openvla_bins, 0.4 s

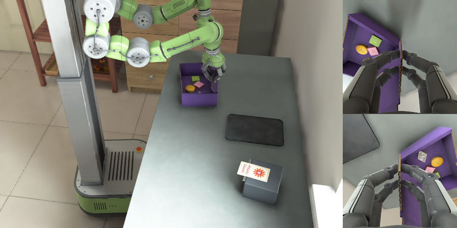R 195 -166 1735, 15 64 76, -85 -31 43, 0, tips 18 -6 146, 18 7 146, -18 8 146, -18 -6 146. L 184 -354 1950, 16 82 54, 81 -42 41, 0, tips 18 8 146, 18 -6 146, -18 -7 146, -18 7 146. Base. Camera 1208, -1 -75 -66

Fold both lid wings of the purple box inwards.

118 124 135 134 196 178 0 128 128 128 128 128 128 128 128 128 128 128 128 119 134 123 122 69 67 0 128 128 128 128 128 128 128 128 128 128 128 128 128 128 128
